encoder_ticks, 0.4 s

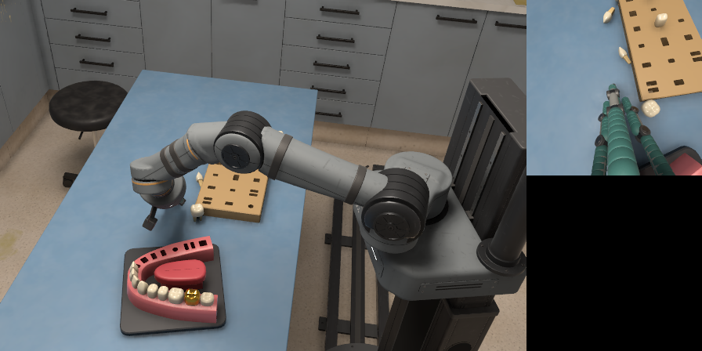R joints -54 79 71 63 -70 58 68, 551 -259 898, -11 -63 -77, -92 -22 31, 30. Torso joints 823. Base. Camera 505 818 1869, -13 -76 -64, -99 12 5
1436,2943,2857,2760,1256,2709,2825,30,823,0,0,2048

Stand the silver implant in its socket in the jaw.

1427,2924,2887,2748,1176,2750,2842,30,823,0,0,2048
